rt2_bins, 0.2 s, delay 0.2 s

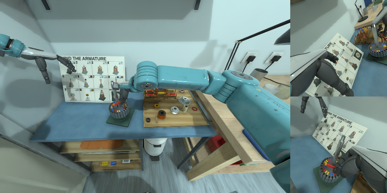R 523 24 974, -6 38 -92, 99 13 -1, 0, tips 15 39 124, 16 54 125, 6 45 63. L 666 290 1067, -5 -14 -99, -68 73 -7, 96, tips 15 12 123, 21 -106 124, 4 -106 125. Base. Head -12 42. Camera 177 -17 1302, 73 -15 -67, -21 -98 0

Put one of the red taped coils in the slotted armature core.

0 128 128 113 128 128 128 255 128 128 128 128 128 128 128 128 128 128 128 128 128 128 128 0 128 128 128 128 128 128 128 128 128 128 128 128 128 128
